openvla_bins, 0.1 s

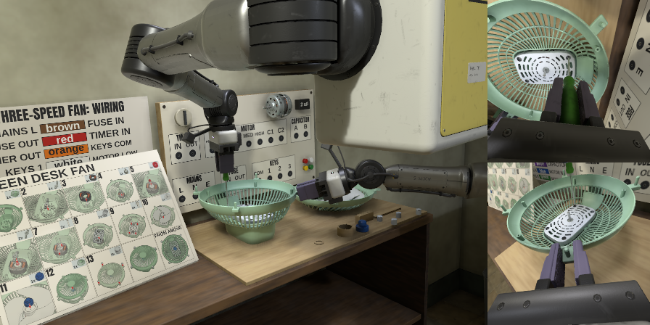R 154 76 1065, -93 28 25, 20 -21 96, 16. L -51 13 1113, 6 98 20, -36 -17 92, 19. Base. Camera 431, -6 -98 -20

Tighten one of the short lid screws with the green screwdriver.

128 128 128 128 128 128 24 128 129 128 127 119 126 32 128 128 128
